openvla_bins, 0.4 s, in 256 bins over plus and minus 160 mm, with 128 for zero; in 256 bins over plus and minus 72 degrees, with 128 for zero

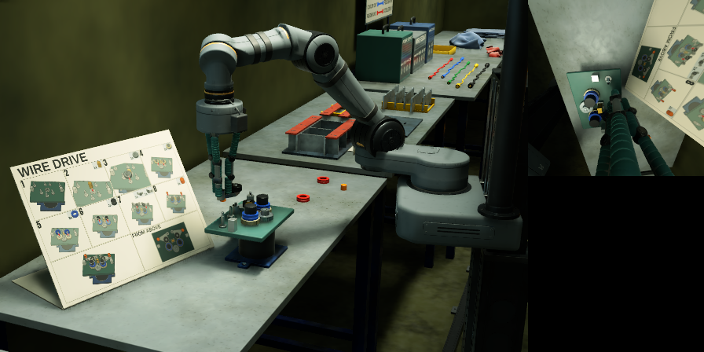R -96 28 1637, 0 95 32, -96 9 -26, 16. Base. Camera 699, 1 -95 -31

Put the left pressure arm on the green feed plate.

127 143 114 128 127 127 17 128 128 128
